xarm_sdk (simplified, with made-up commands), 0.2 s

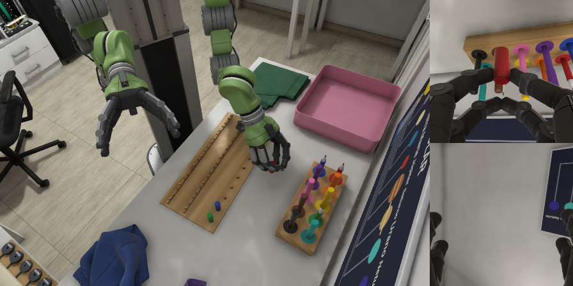R 535 -193 1184, 97 -10 -21, 9 99 -10, 126, tips 18 -74 147, 18 74 147, -18 74 147, -18 -74 147. L 609 113 952, 56 18 -81, -31 95 0, 11, tips 18 14 146, 18 -14 146, -18 -5 143, -18 6 143. Base. Camera 942 -183 1634, -57 21 -80, 43 90 -7
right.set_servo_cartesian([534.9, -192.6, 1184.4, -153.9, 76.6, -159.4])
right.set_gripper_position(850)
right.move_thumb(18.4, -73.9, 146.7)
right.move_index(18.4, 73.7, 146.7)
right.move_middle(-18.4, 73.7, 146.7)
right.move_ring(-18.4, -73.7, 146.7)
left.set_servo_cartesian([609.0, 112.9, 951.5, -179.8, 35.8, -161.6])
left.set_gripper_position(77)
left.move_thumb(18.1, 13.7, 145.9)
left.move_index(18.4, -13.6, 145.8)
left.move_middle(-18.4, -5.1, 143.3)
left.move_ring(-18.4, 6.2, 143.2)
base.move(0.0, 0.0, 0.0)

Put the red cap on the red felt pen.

right.move_ring(-18.4, -73.6, 146.7)
left.set_servo_cartesian([630.6, 170.6, 970.8, -179.8, 35.8, -159.6])
left.set_gripper_position(1)
left.move_thumb(18.1, 8.8, 143.9)
left.move_index(18.4, -5.7, 143.8)
left.move_middle(-18.4, -4.1, 143.3)
left.move_ring(-18.4, 6.2, 144.2)
base.move(-0.1, -0.1, 0.0)
